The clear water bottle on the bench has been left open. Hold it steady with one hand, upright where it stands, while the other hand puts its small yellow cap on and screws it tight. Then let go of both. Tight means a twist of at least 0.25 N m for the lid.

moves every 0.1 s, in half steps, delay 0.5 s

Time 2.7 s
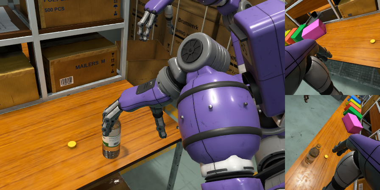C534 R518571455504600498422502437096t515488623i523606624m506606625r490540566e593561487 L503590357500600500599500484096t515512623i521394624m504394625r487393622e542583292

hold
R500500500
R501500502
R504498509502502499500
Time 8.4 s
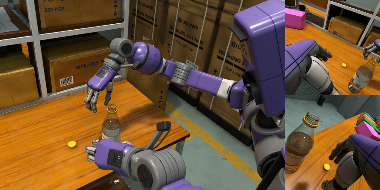C534 R470638438493599490439488421048t515515624i524578626m506578625r490540566e551624485 L492619369508564576599501488096t515512623i521394624m504394625r487393622e554612272

R487528490 L488546542535498496500e473578527
R494512496 L491536539527498497500e485594531
R498500501501500502500 L490528533523498497500e495594533
L494520535517498499500e497590538
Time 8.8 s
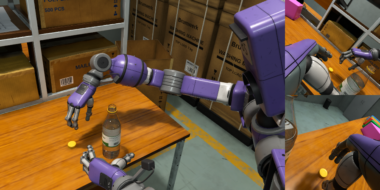C534 R455651429495599489446488416050t515514624i524579626m506580625r490540566e539624464 L487633378509527596600501491096t515512623i521394624m504394625r487393622e555622272

L496516541513498499500
L498510531
hold
hold
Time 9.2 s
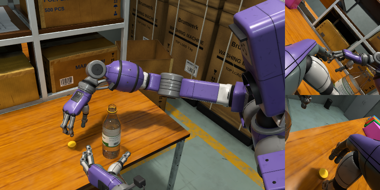C534 R453655427494599490447488416050t515514624i524579626m506580625r490540567e538625462 L485640386509508599600500491096t515512623i521394624m504394625r487393622e551634277

hold
R494508496t500502500i500498500m500498500
R489520490500502500500t500504500r500500499
R485528485t500508499i499496499m500496499r500500497
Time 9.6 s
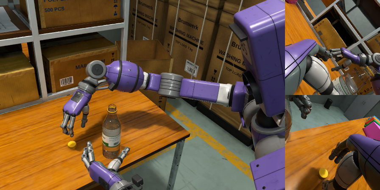C534 R453655428494599490447488416050t515514624i524579626m506580625r490540567e538625462 L484642392508501600600500492096t515512623i521394624m504394625r487393622e550650284

R485534485500504500500t500501500i500499500m500499500r500500499
R486534488t500498500r500500501
R490536491
R493532494
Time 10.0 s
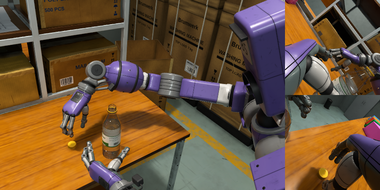C534 R452657427494599490446488416048t515516624i524578626m506578625r490540566e537625460 L485642392508501600600500492096t515512623i521394624m504394625r487393622e551650284

R496528495
R497522497
R499518498
R499510498
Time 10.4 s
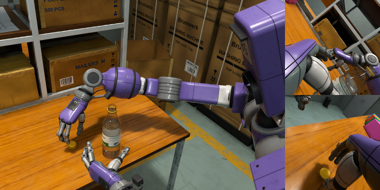C534 R450663424494599490445488417045t515517624i524577626m506577625r490540566e536626457 L485642392508501600600500492096t515512623i521394624m504394625r487393622e551650284

R500504500
hold
hold
Rt500503500i500497500m500497500 L500500524t500498501i500502501m500503500r500503500
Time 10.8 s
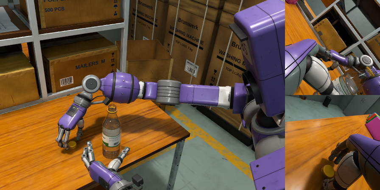C534 R449669423494599490445488417046t515516624i524577626m506577625r490540566e535628453 L485642392508501600600500492096t515512623i521394624m504394625r487393622e551650284

R500500500t500505500i500494500m500495500 L500502550t500496501i500505501m500505500r500505500
Rm500495500 L500502570t500496501m500505500r500505500
Rt500504500i500494500m500495500 L501502578t500494501i500506500m500505500r500505500
Rt500504500i500494500m500495500 L504502581t500494500i500505500m500505500r500505500
Ri500494500m500495500 L505500576t500495500i500505500m500505500r500505500
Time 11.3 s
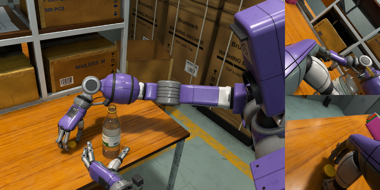C534 R449669423493599490445488417046t515516624i524577626m506577625r490540566e535628453 L485642392508501600600500492096t515512623i521394624m504394625r487393622e551650284

Rt500504500i500494500m500495500 L505500567t500496500i500505500m500505500r500505500
Rt500504500i500494500m500495500 L505500557t500495500i500505500m500505500r500505500
Rt500499500i500499500m500495500 L504500544t500495500i500505500m500505500r500505500
Rt500503499i499497499m500499499 L502500536t500495500i500505500m500505500r500505500
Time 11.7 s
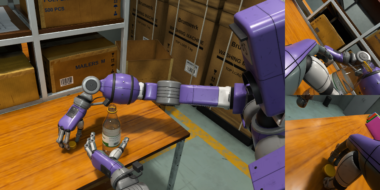C534 R449669423494599490445488417035t515521624i524571626m506571625r490540566e535628453 L485642405508501600600500492092t515507624i521401625m504400625r488399622e548663297

Rt500508498i499495498m500498498r500500499 L501500522t500495500i500505500m500505500r500505500
Rt501513497i499494498m500497498r500500497 Lt500495500i500505500m500505500r500505500
R500500500t501513497i499493498 Lt500496500i500505500m500505500r500505500
Rm500496499r500500497 Lt500496500i500505500m500505500r500505500
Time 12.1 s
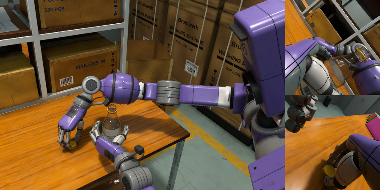C534 R449669423493599490445488417027t515523625i524565626m506566626r490540566e535628453 L486643419508501600600500492079t515500624i521408625m504406625r488406622e546671312

Rr500500497 Lt500496500i500505500m500505500r500505500
Lt500496500i500505500m500505500r500505500
Rt502512498r500500497 Lt500496500i500505500m500505500r500505500
Lt500496500i500505500m500505500r500505500
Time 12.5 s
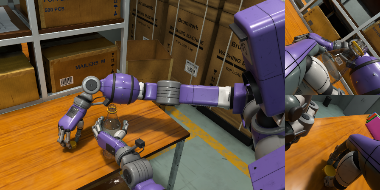C534 R449669423493599490445488417026t515524624i524564626m506565625r490540565e535628453 L486643424508501600600500492066t515494624i521414625m504412625r488412621e545673318

Rr500501497 Lt500496500i500505500m500505500r500505500
Lt500496500i500505500m500505500r500505500
Lt500496500i501500500m500505500r500505500
Rr500501498 Lt500501500i500499500m500505500r500505500
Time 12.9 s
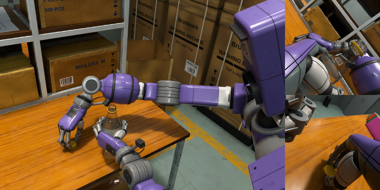C534 R449669423493599490445488417025t515524624i524564626m506565625r490540561e535628453 L486643424508501600600500492055t515489624i521420625m504419625r488419622e545673318

R502486499 Lm500505500r500505500
R504460500500498500500 Lm500505500r500505500
R513430499500492500500 Lm500505500r500505500
R523406497500484500500 Lm500505500r499500500
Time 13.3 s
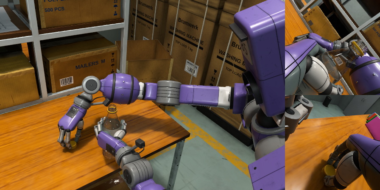C534 R449669423493599490445488417025t515524624i524564626m506565625r490541558e535628453 L486643424508501600600500492044t515485624i521426625m504426625r488426622e545673318

R534398494500478500500 L502500499m500505500r500499500
R543394493500470500500e503448512 Lm500505500
R551396491500466500500e500444509 Lm500505500
R557398491499462498500 Lt500485498i500507499m500503498r500502499
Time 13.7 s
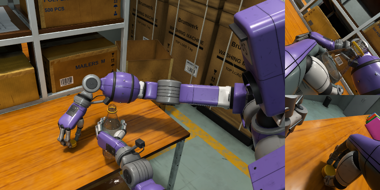C534 R449664423494599490446488417025t515524624i524564626m506565625r490542556e536625455 L486643424508501600600500492043t515486624i521425625m504432625r488431622e545673318

R562398488499458498500 Lt502469493i500516497m500506497r500504499
R564404487499454498500 Lt504458486i499522494m500511494r500506498
R566410487499454498500 Lt503465488m500512495r500507498
R566420487499454498500 Lt502470490r501507498
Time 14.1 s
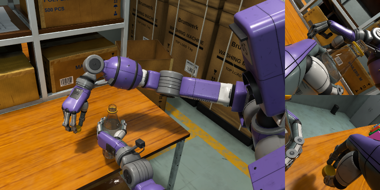C534 R455646422494599489458488410025t515524624i524564626m506565625r490542556e536619457 L486643424508501600600500492040t515486624i521425625m504437626r488430622e545673318

R562436488500458500500
R554452490500462500500e507466495
R544476492501468497500e506480499
R534498494501476497500e505498511
